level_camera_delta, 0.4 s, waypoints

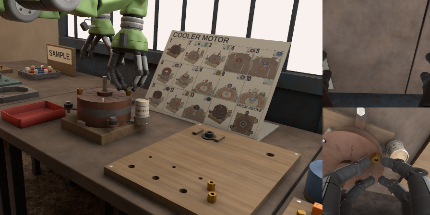R -84 195 797, -6 98 -16, 95 0 -32, 17, tips 19 -17 146, 18 16 146, -18 11 146, -18 -10 146. L -208 182 1109, 0 100 0, -79 0 62, 126, tips 19 86 139, 18 -86 139, -18 -86 139, -18 87 139. Base. Camera 307, 2 30 95, 100 -6 0

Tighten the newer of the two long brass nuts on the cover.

R514500502500399500505t500498500i500503500m500508501r500492500 L500500500t500501500i500499500m500501500r500499500 B500500500
